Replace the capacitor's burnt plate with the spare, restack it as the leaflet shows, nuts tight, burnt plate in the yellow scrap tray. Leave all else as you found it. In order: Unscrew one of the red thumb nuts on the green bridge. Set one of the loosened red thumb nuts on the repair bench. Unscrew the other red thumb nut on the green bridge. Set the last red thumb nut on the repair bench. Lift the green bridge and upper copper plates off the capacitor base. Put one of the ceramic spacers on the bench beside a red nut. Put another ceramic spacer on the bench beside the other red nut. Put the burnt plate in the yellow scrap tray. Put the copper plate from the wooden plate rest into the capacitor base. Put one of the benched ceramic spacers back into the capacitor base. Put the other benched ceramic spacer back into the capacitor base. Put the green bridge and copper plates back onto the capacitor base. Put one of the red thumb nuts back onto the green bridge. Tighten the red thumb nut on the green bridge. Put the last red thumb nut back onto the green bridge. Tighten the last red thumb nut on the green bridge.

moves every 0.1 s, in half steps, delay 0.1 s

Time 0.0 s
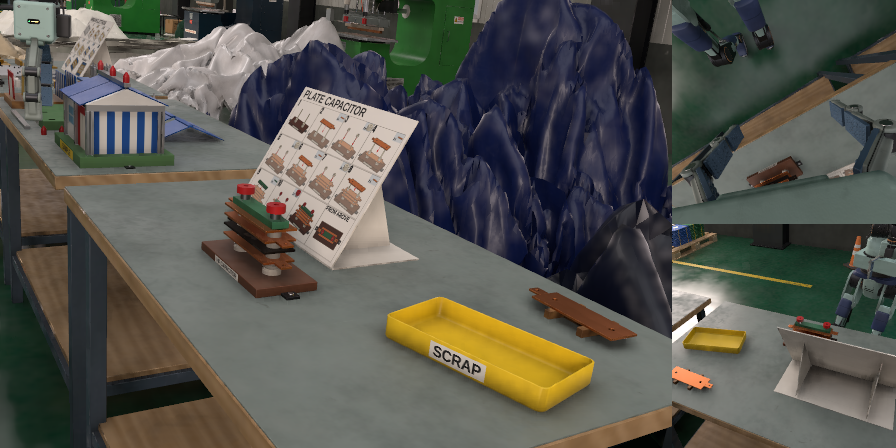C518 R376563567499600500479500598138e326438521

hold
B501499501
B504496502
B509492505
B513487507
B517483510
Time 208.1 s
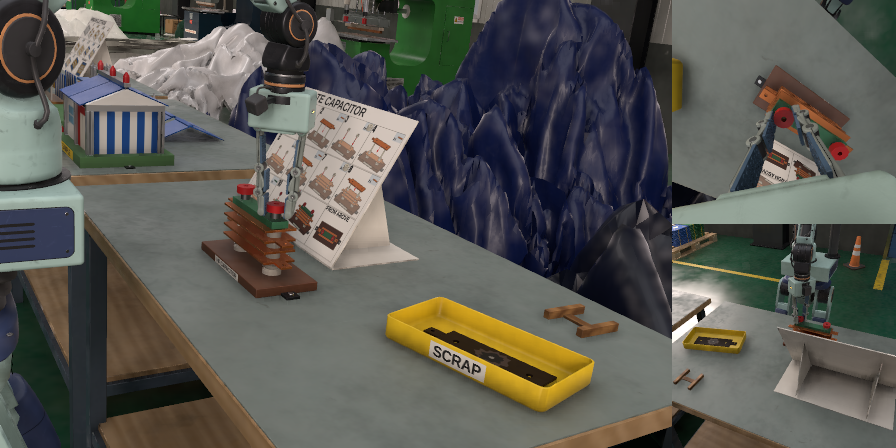C518 R480585539500600500408500539030e432451502

R500500498500612502500e472508527
R500500498500612502500
R500500498500612502500
R500500498500610502500
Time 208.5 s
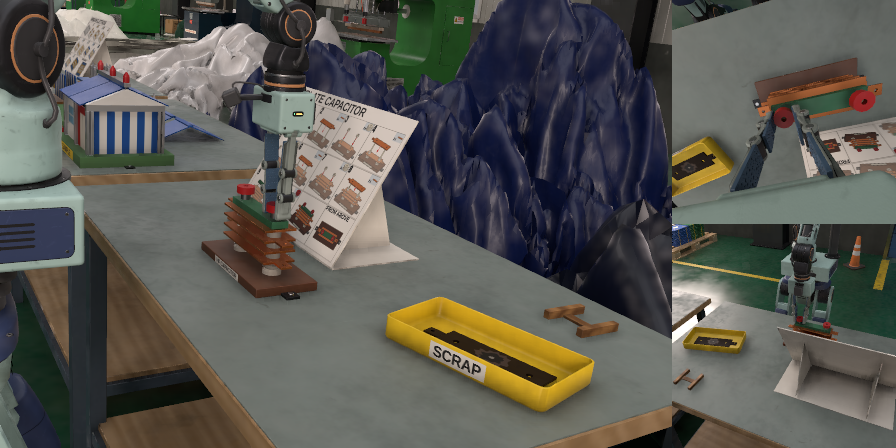C518 R480585538500600500468500595029e426453508

R500500498500610500500
R500500498500612500500
R500500498502612500500e468516530
R500500498502610500500
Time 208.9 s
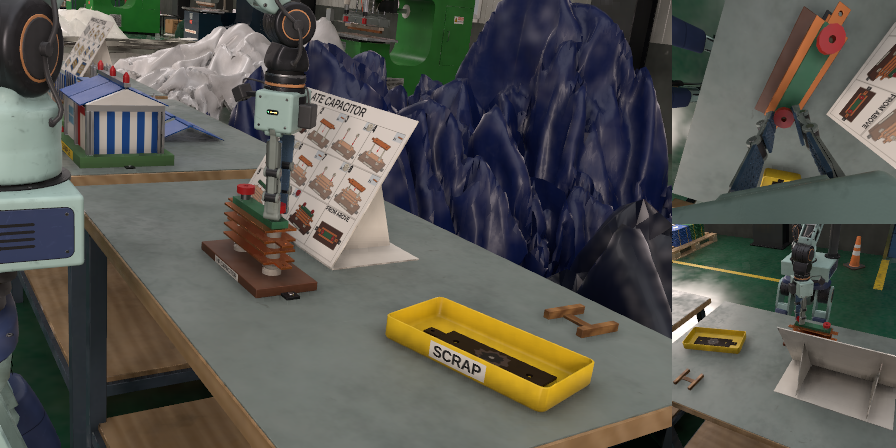C518 R480586538500600500548500588029e420456514

R500500498500612500500
R500500500500610500500
R500500500500612500500
R500500500500608500500
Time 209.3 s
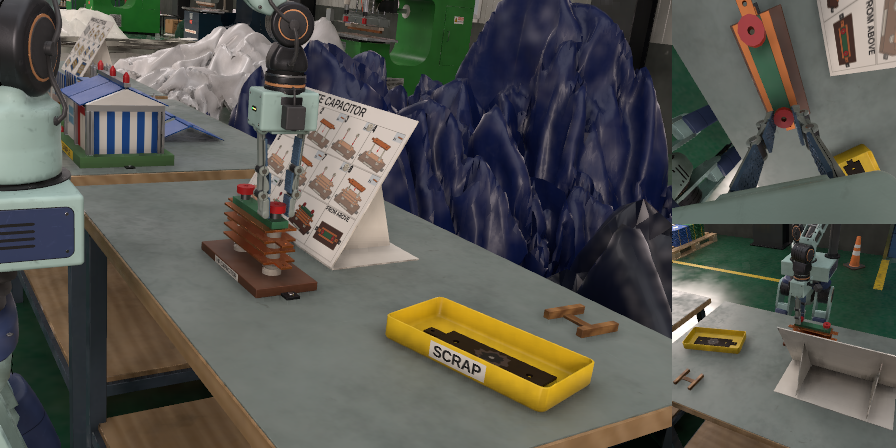C518 R480586538500600500597500523029e414460520

R500500500500600500500
R500500500500574500500e477524524
R500500500500536500500
hold
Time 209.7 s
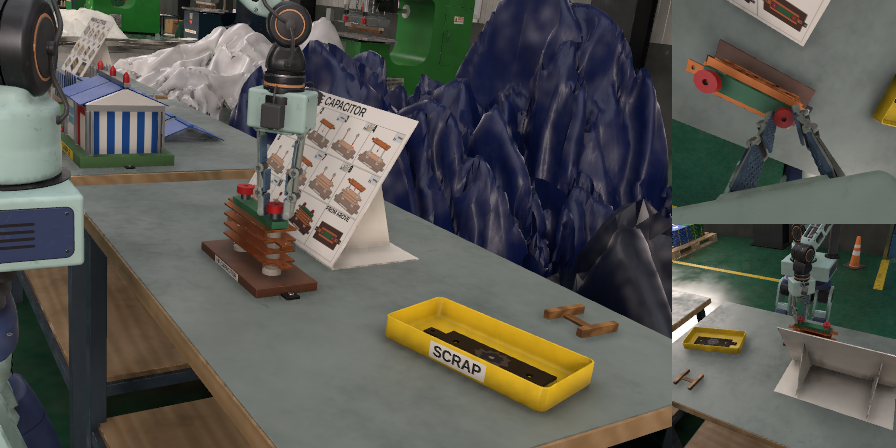C518 R480586538500600500592500461029e410465524

hold
R500500500500500500513
hold
hold
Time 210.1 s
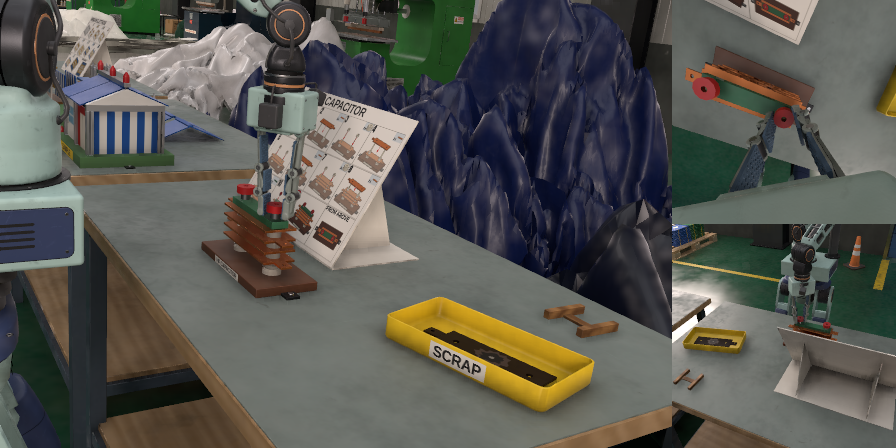C518 R480586538500600500591500460034e410465524

hold
R500500500500492500500
R500500500500460500500
R500500500500424500500
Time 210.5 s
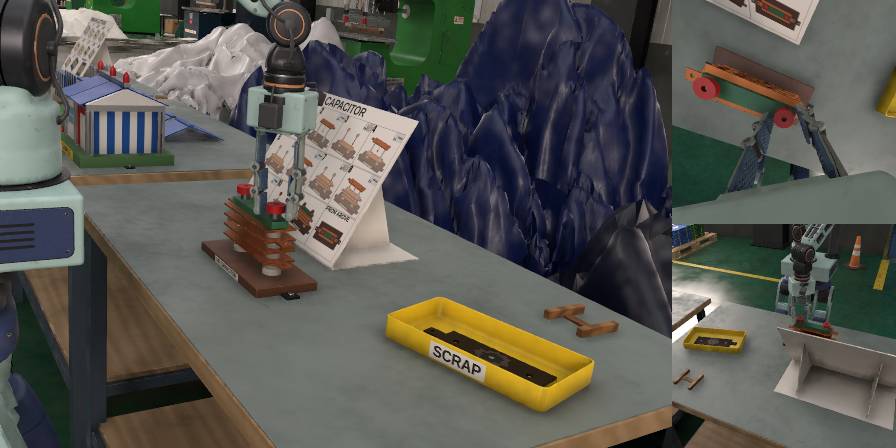C518 R480586538500600500594500465043e411464523

R500500500500402500500
R500500500500394500500
R500500500500390498500
R500500500500386498500
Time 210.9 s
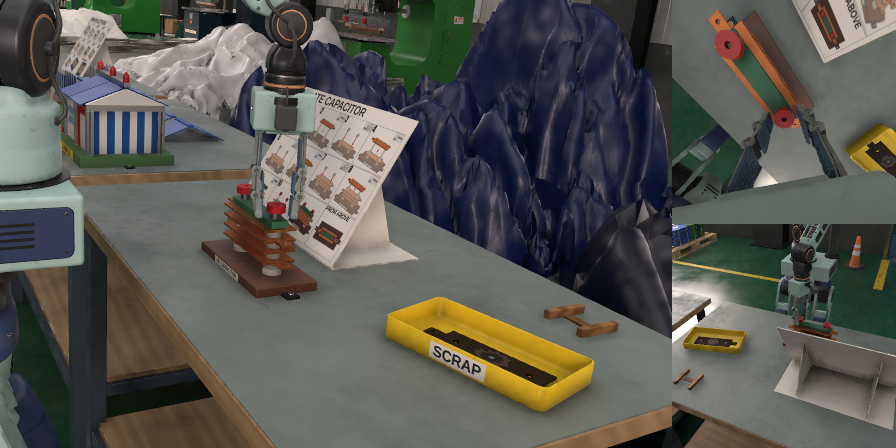C518 R480586538500600500593500537043e417458517

R500500500500390500500e525484475
R502498500498390500500
R500500500498390500500
R500500500500388500500
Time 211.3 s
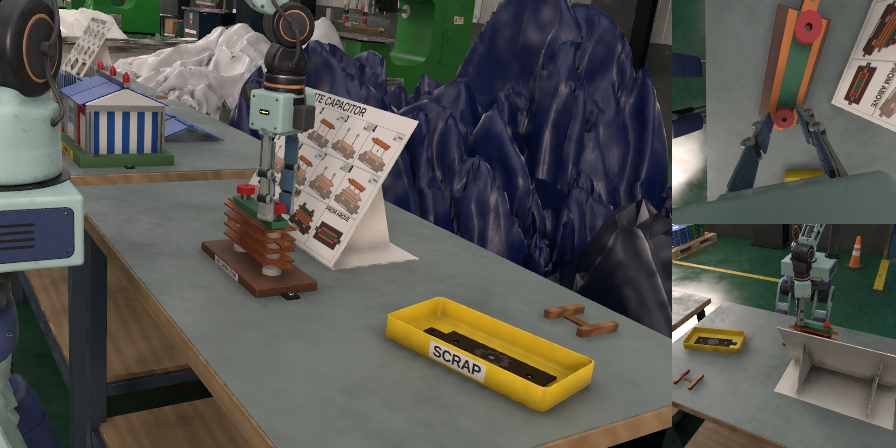C518 R480586538500600500535500594043e423455512

R500500498500390500500
R500498500500388500500
R498500500500390500500
R500500500500390500500
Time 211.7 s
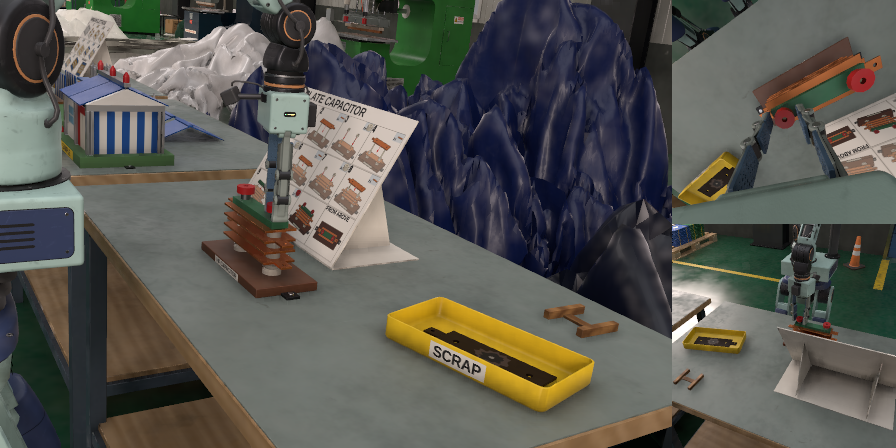C518 R480586538500600500454500589043e429452505

R500500500500388500500e522494480
R500500502500388500500
R500500500500388500500
R500500500500388500500
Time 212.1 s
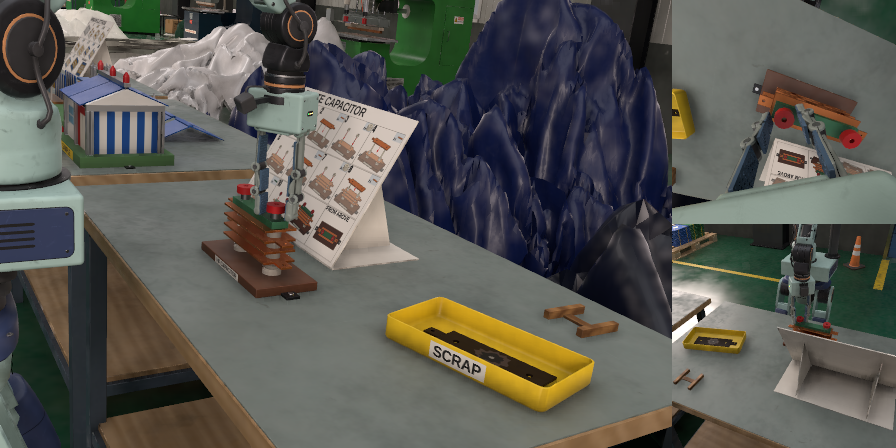C518 R479586538500600500403500525043e434451501

R500500500500390500500
R500500500500392498500
R500500500500390498500
R500500500500390500500e520500481
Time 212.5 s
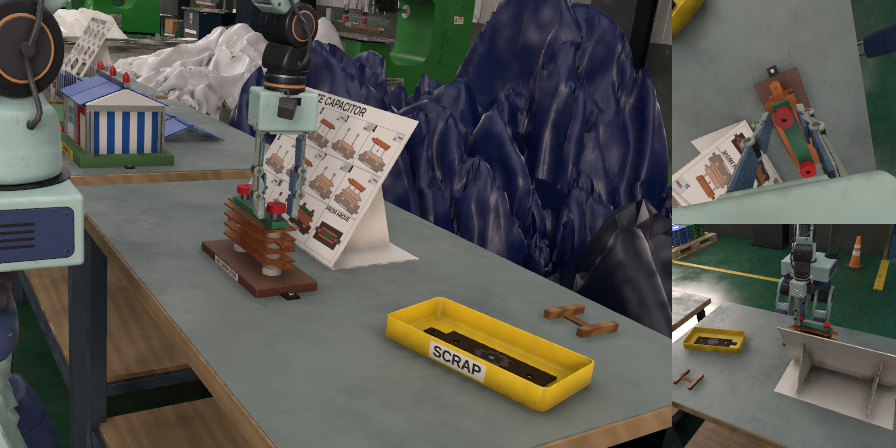C518 R480586538500600500416500445043e439450495

R500500500500388500500
R498500500500392500500
R500500500500398500500
R500500500500408500500
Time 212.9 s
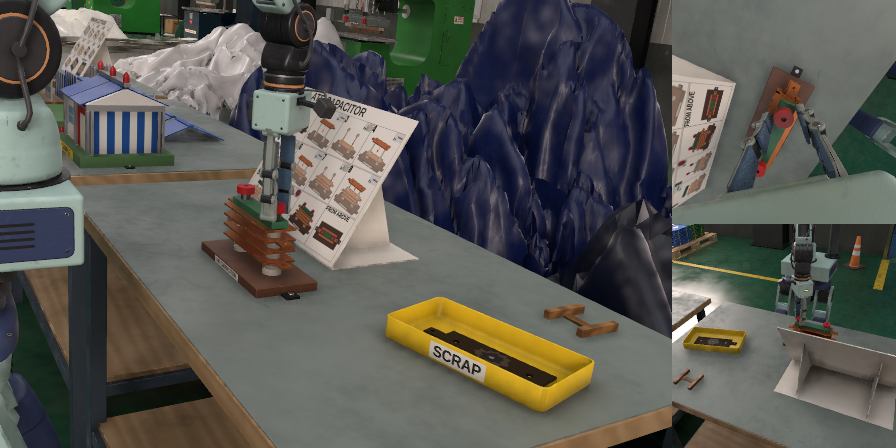C518 R479586538500600500483500401043e444451491

R500500500500444500500
R500500500500480500500
hold
hold
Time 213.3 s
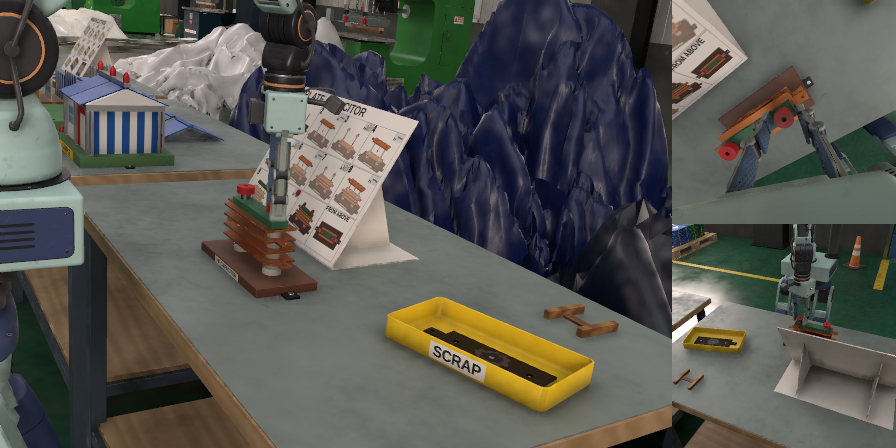C518 R480586538500600500518500402043e446451489

R500500500500502500460
R500500500500502500460
R500500500500500500460
R500500500500500500465
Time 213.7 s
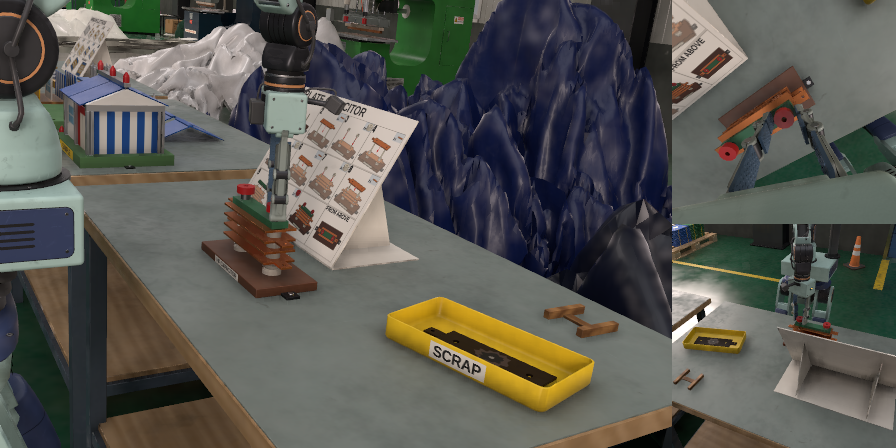C518 R480586538500600500518500402030e446451489

hold
hold
R498500500500506500500
R500500500500540500500
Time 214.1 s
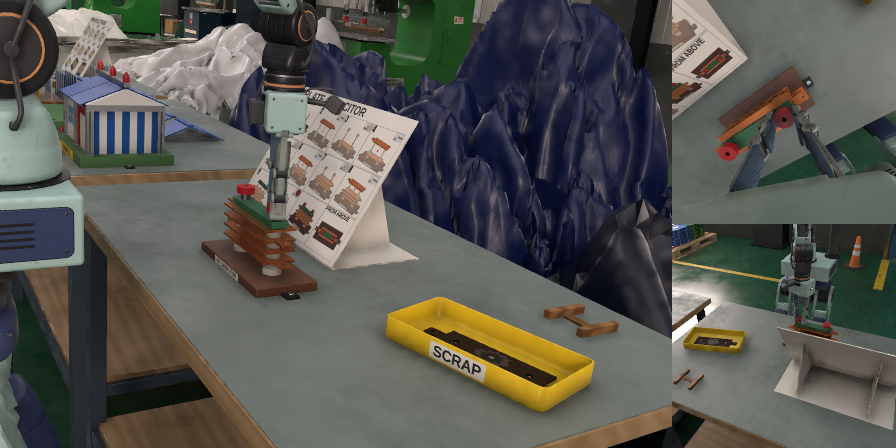C518 R480586538500600500517500401028e446451489

R500500500500576500500
R500500500500598500500e475498523
R500500500500608500500
R500500500500610500500
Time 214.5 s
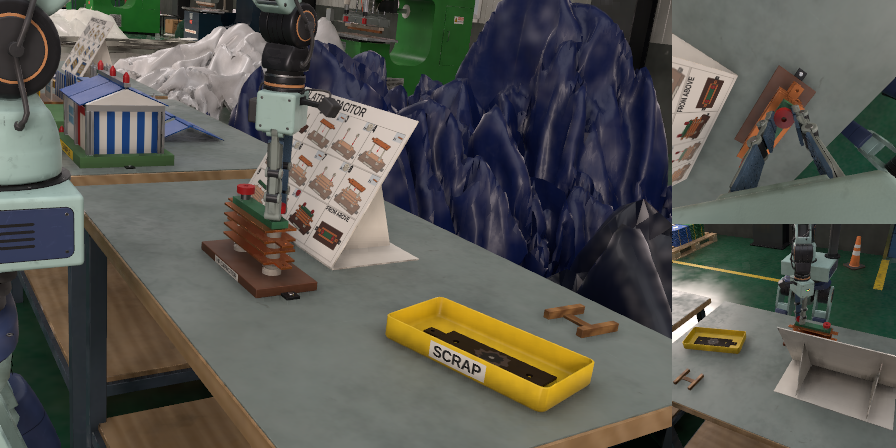C518 R480586538500600500460500408028e441450494

R500500500500610502500
R500500500502612501500
R500500500502612500500
R500500500500612500500e471502526
